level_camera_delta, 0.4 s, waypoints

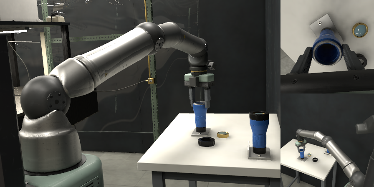R 220 291 1397, 0 100 0, 72 0 -69, 57. Base. Camera 410, -1 16 99, 100 7 0

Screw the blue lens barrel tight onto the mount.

R501500500500546500492 B500500500
